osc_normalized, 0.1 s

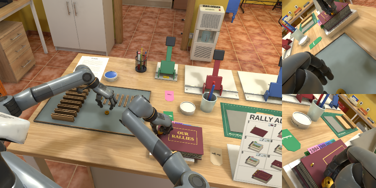R 619 -101 92, -1 0 -100, 65 -76 -1, 20, tips 16 28 123, 25 65 124, 6 65 125, -14 43 56. L 639 227 68, 0 2 -100, -41 91 2, 36, tips 16 -21 124, 26 -73 125, 6 -73 125, -13 -40 66. Base. Camera 12 -329 870, 66 37 -65, 50 -86 3

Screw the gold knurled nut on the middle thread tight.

[0.000, 0.000, 0.000, 0.000, 0.000, 0.000, 0.45, 0.000, 0.000, 0.000, 0.000, 0.008, 0.000, 0.000, 0.008, 0.000, 0.000, 0.000, 0.000, 0.000, 0.000, 0.000, 0.000, 0.000, 0.000, 0.26, 0.000, 0.000, 0.000, 0.000, 0.000, 0.000, 0.000, 0.000, 0.000, 0.000, 0.000, 0.000, 0.000, 0.000, 0.000]
